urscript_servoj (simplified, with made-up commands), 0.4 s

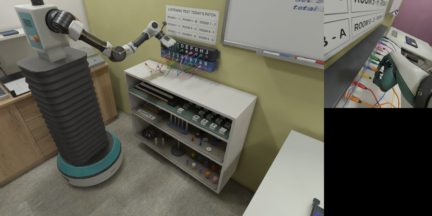R joints 38 26 71 -19 -87 85, 553 -559 1033, 32 -12 -94, -9 -99 10, 0, tips 19 35 106, 19 56 108, 6 45 62, -10 44 55, -22 42 51. Torso joints 413. Base. Camera -637 -1296 1549, 66 48 -58, 57 -82 -3
servoj([0.6583, 0.4593, 1.2458, -0.3316, -1.5217, 1.4871])
rq_move(254)
set_thumb([0.019, 0.035, 0.106])
set_index([0.019, 0.056, 0.108])
set_middle([0.006, 0.045, 0.062])
set_ring([-0.010, 0.044, 0.055])
set_little([-0.022, 0.042, 0.051])
set_torso([0.413])
set_base([0.000, 0.000, 0.0000])

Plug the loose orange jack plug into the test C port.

servoj([0.6883, 0.4476, 1.1999, -0.3482, -1.4994, 1.4864])
rq_move(255)
set_thumb([0.020, 0.044, 0.102])
set_index([0.020, 0.048, 0.104])
set_ring([-0.010, 0.043, 0.055])
set_little([-0.021, 0.041, 0.051])
